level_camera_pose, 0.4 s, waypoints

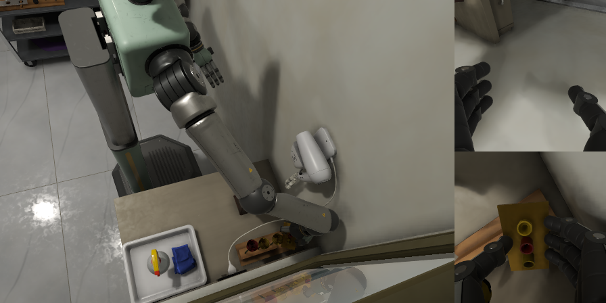R 436 1197 175, -1 100 0, 98 1 -21, 37, tips 0 -30 145, 23 25 147, 0 25 147, -23 25 147. L 98 1122 860, 56 71 -44, -14 60 79, 94, tips 0 57 145, 23 -55 147, 0 -55 147, -23 -55 146. Base. Camera 2064, 13 91 40, 99 -14 0
R609799294499600500598501479037t500500500i500500500m500500500r500500500 L525780465556571456486560579094t500500500i500500500m500500500r500500500 B500500500

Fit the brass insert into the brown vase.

R600763287499600500586501448023t500522493i500489497m500489497r500489497 L524781465556571456486560579095
